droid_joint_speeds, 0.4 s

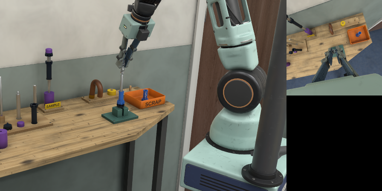R joints -5 17 -37 110 24 33 -24, 526 -231 212, 40 -15 -91, -36 -93 0, 14. Torso joints 260. Camera -251 1000 624, 46 -82 -34, -86 -51 7

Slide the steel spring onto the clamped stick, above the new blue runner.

[-0.02, 0.06, -0.04, 0.04, 0.14, -0.06, -0.13, 0.94, 0.001]
